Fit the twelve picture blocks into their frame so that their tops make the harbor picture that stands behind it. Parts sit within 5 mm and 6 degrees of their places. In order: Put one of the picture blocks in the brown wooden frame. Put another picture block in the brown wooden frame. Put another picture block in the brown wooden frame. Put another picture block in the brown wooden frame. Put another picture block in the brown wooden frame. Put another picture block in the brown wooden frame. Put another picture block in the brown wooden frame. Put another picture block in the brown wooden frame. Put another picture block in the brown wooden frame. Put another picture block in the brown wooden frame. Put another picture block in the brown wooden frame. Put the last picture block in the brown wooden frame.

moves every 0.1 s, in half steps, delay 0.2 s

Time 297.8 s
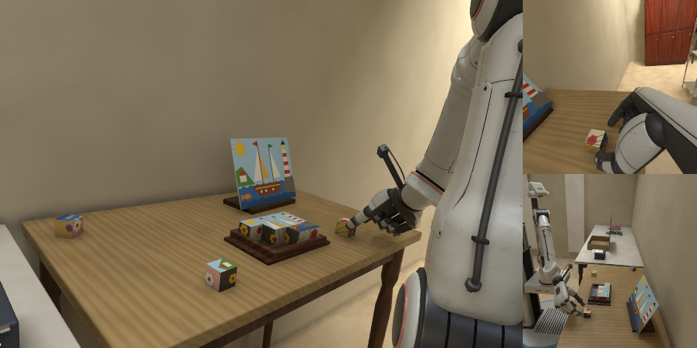C512 R575575477450571550571500570031t522530676i522604678m509562604r486557593l470556584e562467344

R492510506t500508499i500491499m500500499r500500498l501500498
R497502503t500499500i499500500m499500500r500499500l501500500
Rt500507499i500493499m500500498r500500498l500500499
Rt500499501i500500501m500500502r500500502l500500502
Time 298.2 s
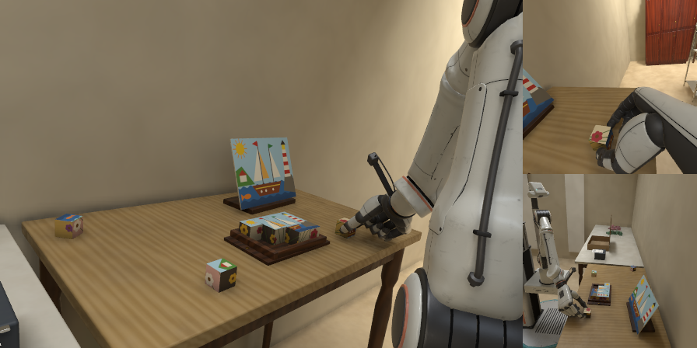C512 R573578479450571550571500570022t522536675i522598677m509562604r486557592l470556583e563468347

Rt500505501i500494501
Rt500499500i500500501r500500501
Rt501511498i501489497m500500497r500500497l500500498
Rt501519495i502482494m500499495r500500496l501500496
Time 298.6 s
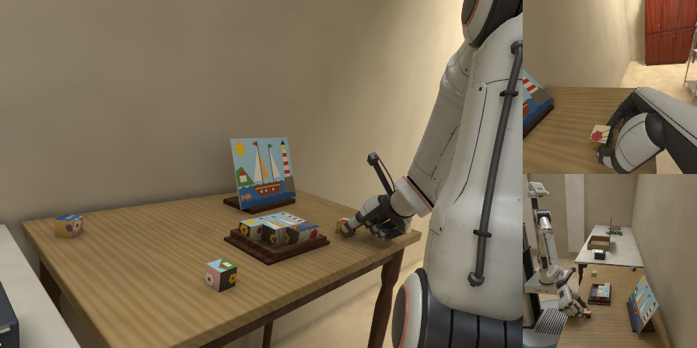C512 R573578479450571550571500570020t522537677i522596678m509562605r486557594l470555585e563468347

Rt501521495i502480494r500500496l501501496
R499496498t502521495m500500495r500500496l501501496
R499478498503498497500m500500495r500500496l501501496
R499456498507498497500m500500496r500501496
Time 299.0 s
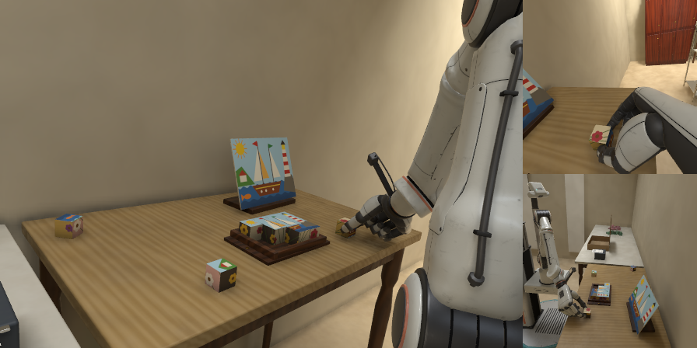C512 R573578479450571550571500570017t521539676i521594677m509561600r486557589l470556580e563468347

R499430496515500496500i503481495m500500496r500501496l500501497
R499414496517500496500m500500496r499501496l500501497
R496410495518498493500m500500496r499501496l500501497
R495426497517496492500m500501497l500501497
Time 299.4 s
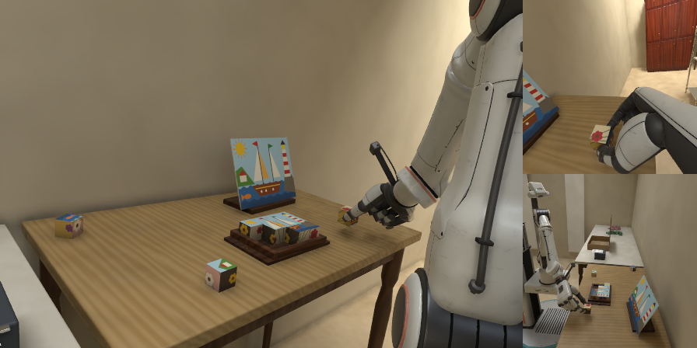C512 R573564479452567557571491570017t522539676i522594677m509562594r486558583l470558575e560467337

R489452493511492488500m500501497r500502498l500501498
R487480490507486484500
R483492488508482481500m500502498r500502499
R480494485508478478500
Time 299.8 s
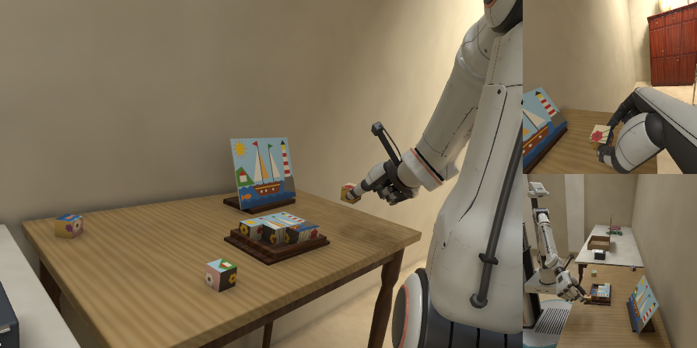C512 R571553478455567560565478573018t522539676i522594677m510562590r486560580l469559573e558467329

R479494483507478477500
R479494483507478477500
R477494485508478475500
R477494485508478475500
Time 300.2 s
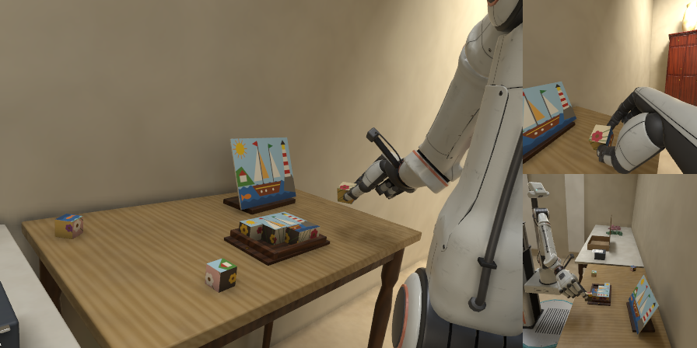C512 R568552475458571557550466580018t522539676i522594677m509564588r486560580l469559573e557468327

R479494483507478477500
R479494483508476478500
R479494483510476477500
R479494483510478477500
